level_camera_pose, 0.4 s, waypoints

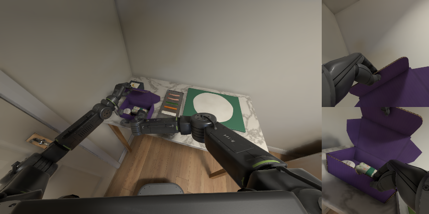R -149 591 399, -30 91 29, 27 -21 94, 0, tips 13 34 104, 17 45 105, 3 44 106, -11 44 102, -23 44 92. L -175 420 488, 49 49 72, -15 86 -48, 0, tips 13 -33 104, 14 -43 106, 3 -44 104, -11 -43 103, -24 -44 92. Base. Head -2 50. Camera 657, 0 77 64, 100 0 0
R463648350470591529527479594000t500500500i500500500m500500500r500500500l500500500 L456605372549549572485586452000t500500500i500500500m500500500r500500500l500500500 B500500500 E500500

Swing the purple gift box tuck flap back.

Rt502517493i500491496m501495497r501497498l501498499 L456612371553524582493597476000t501484493i503511496m500503499r501505498l500502500
